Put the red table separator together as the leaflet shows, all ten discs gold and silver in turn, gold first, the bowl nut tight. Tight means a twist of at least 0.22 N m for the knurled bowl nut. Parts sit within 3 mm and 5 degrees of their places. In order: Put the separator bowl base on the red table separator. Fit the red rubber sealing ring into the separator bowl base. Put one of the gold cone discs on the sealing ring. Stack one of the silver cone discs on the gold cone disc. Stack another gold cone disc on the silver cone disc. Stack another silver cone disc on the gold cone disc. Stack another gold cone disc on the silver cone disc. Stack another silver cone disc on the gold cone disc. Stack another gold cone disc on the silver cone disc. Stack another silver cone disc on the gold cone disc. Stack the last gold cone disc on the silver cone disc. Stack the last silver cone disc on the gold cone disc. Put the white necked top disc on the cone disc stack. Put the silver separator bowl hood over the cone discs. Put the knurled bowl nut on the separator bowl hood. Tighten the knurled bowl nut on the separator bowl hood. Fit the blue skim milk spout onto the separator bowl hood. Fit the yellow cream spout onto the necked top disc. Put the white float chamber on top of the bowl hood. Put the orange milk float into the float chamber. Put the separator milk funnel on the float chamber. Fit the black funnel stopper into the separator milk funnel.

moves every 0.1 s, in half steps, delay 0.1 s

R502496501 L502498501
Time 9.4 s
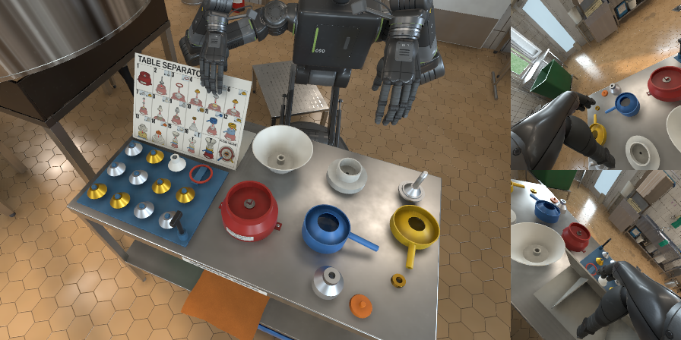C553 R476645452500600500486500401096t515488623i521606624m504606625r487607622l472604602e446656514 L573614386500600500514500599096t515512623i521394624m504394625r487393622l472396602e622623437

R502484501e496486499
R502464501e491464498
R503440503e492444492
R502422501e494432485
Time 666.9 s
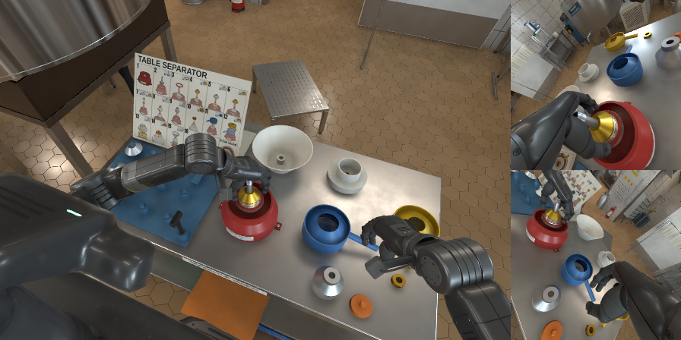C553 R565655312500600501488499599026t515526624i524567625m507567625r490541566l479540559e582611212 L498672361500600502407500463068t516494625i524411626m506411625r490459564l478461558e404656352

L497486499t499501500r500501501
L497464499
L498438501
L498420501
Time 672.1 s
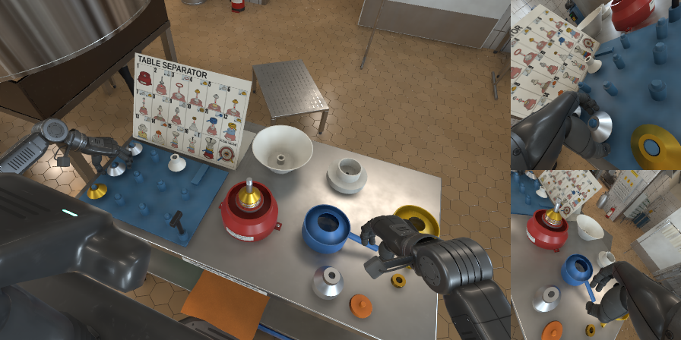C553 R565655312500600501488499599026t515526624i524567625m507567625r490541566l479540559e582611212 L387697403500600500407500462065t515494625i524413626m506414625r490460566l479461559e338643324

L500498500t500497500
Lt500497500
Lt500499500m500502500
Lt500498500r500500499l500500499
Li499502500r500499498l500500498
hold
Lt500498500m500502500r500500498
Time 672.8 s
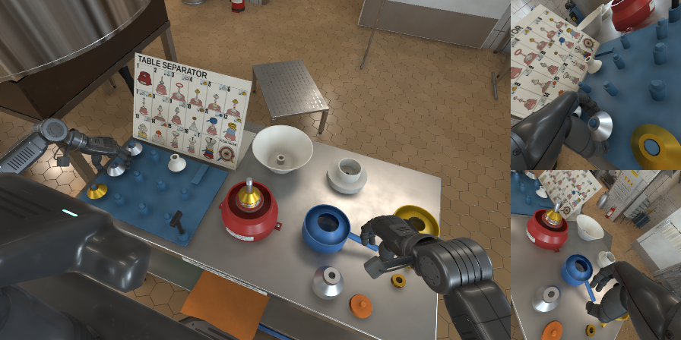C553 R565655312500600501488499599026t515526624i524567625m507567625r490541566l479540559e582611212 L387697403500600500407500462056t515490625i523419626m506419626r490459564l479461558e338643324

Lt500497500i500501500l500500499
Lr500500499
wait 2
L500474500
L506450498
L535438490
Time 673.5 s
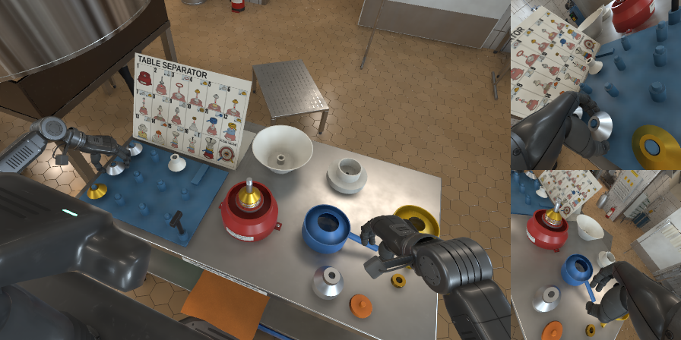C553 R565655312500600501488500599026t515526624i524567625m507567625r490541566l479540559e582611212 L387694403500600500407500462056t515490625i524419626m506419626r490459563l478461557e338643324

L566442476
L586450468
L594456466
L596460466
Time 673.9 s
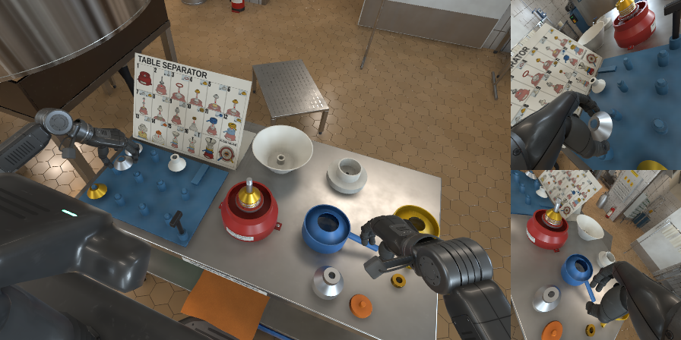C553 R565655312500600501488499599026t515526624i524567625m507567625r490541566l479540559e582611212 L401682397500600500407500462056t515490625i524419626m506419626r490459563l478461557e337639325

L596460466
L595460464
L595460464
L594462466499502498500
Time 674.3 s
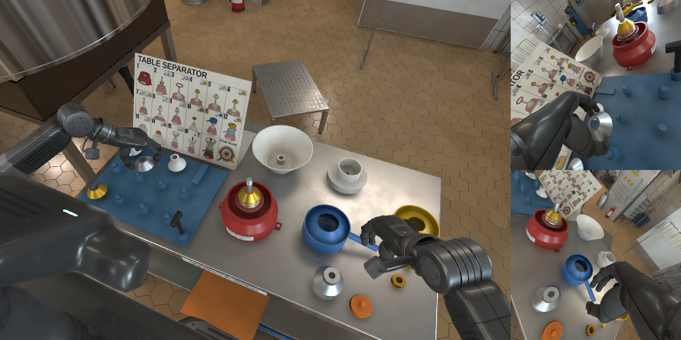C553 R565655312500600501488500599026t515526624i524567625m507567625r490541566l479540559e582611212 L419675391500600500407500462056t515490625i524419626m506419626r490459563l478461557e342642330

L596460466
L596460466
L595460464
L595460464
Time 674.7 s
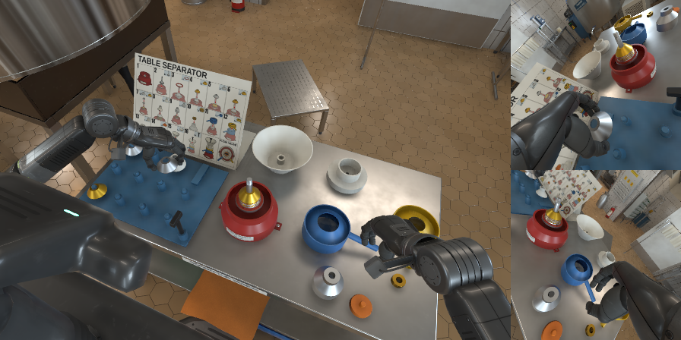C553 R565655312500600501488500599026t515526624i524567625m507567625r490541566l479540559e582611212 L442666382500600500407500463056t515490625i524419626m506419626r490459563l478461557e354647339

L595460464
L596460466
L594460465
L594460465
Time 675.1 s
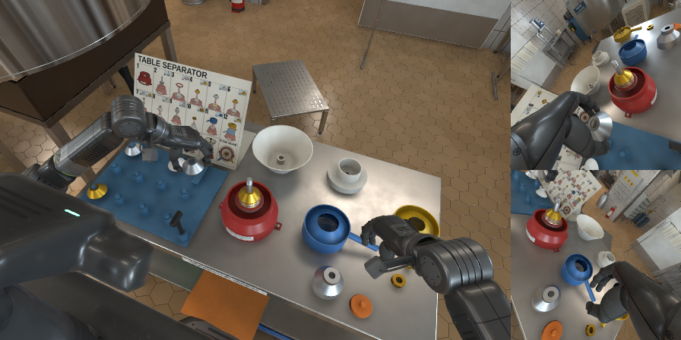C553 R565655312500600500488500599026t515526624i524567625m507567625r490541566l479540559e582611212 L462658375500600500407500463056t515490625i524419626m506419626r490459563l478461557e372649350

L594460465
L594462465
L595468464
L594486465
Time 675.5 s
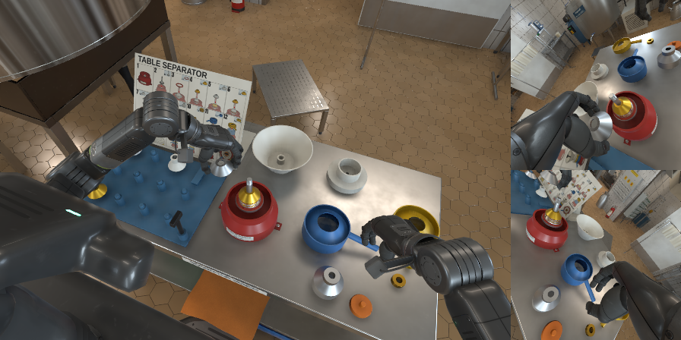C553 R565655312500600500488500599026t515526624i524567625m507567625r490541566l479540559e582611212 L483650367500600500407500463056t515490625i524419626m506419626r490459563l478461557e393647357

L584506467
L553526477
L522536491
L501528497
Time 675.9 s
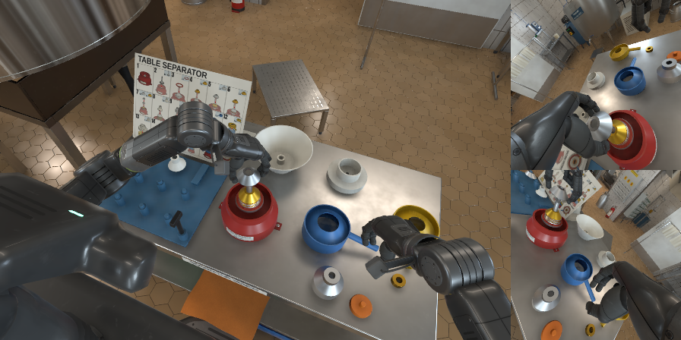C553 R565655312500600500488500599026t515526624i524567625m507567625r490541566l479540559e582611212 L498653361500600500407500463056t515490625i524419626m506419626r490459563l478461557e409646357

hold
L497498499500500500500
hold
hold
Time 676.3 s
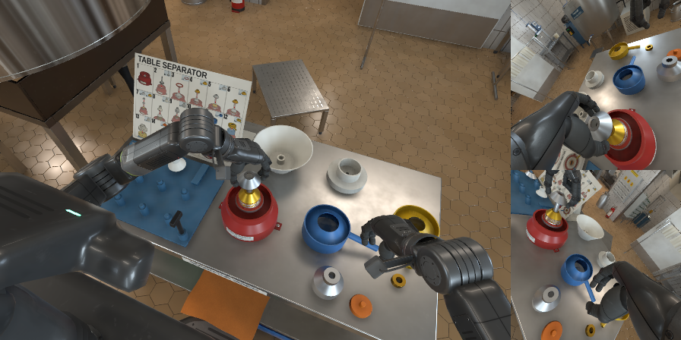C553 R565655313500600501488499599026t515526624i524567625m507567625r490541566l479540559e582611212 L498655361500600500407500463056t515490625i524419626m506419626r490459563l478461557e409648356

L498504501501500502500
L496510502503500501500
L496514500503500501500
L497514499
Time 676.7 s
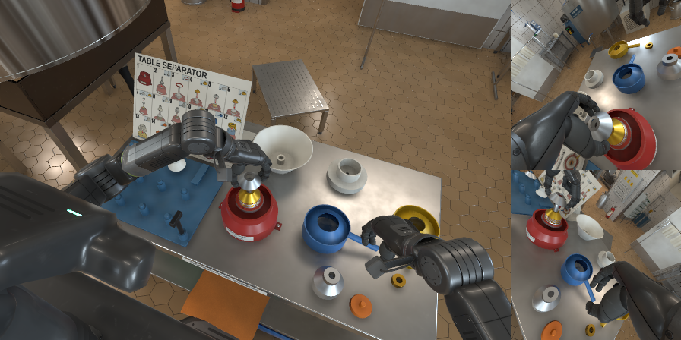C553 R565655312500600501488499599026t515526624i524567625m507567625r490541566l479540559e582611212 L498657361499600501407499463056t515490625i524419626m506419626r490459563l478461557e409648356

L497516499
L497518499t499497500m500502499
L497524499
L498532501
